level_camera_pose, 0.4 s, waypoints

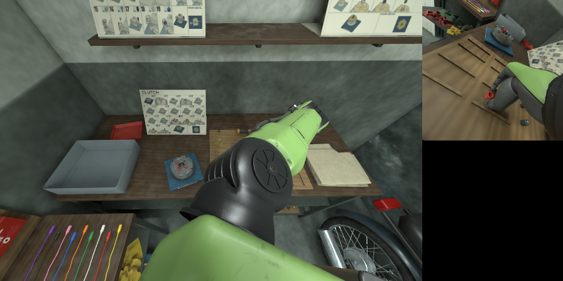R 201 740 439, 0 100 -1, -100 0 -3, 15, tips 15 26 125, 15 68 125, 6 43 74, -10 41 66. Base. Head -66 52. Camera 771, 0 79 61, 100 0 0
R550685360500600499400500497015t500500500i500500500m500500500r500500500 B500500500 E500500

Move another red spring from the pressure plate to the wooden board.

R548680361499600493400498492014m500500501
